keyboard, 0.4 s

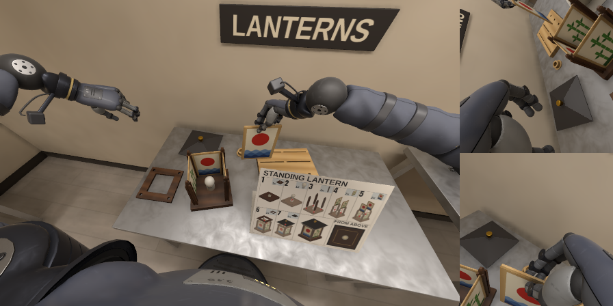R 99 341 391, -40 92 -1, -6 -1 100, 0, tips 15 38 124, 23 53 125, 6 53 125, -9 42 57, -20 39 53. L -367 334 437, -3 91 42, -100 0 -9, 50, tips 15 -14 124, 23 -80 125, 6 -79 125, -10 -40 66, -21 -39 60. Base. Head 12 50. Camera 705, 0 77 64, 100 0 0

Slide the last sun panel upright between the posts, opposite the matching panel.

R> a69 r39 s48 q2 x1 L> x1
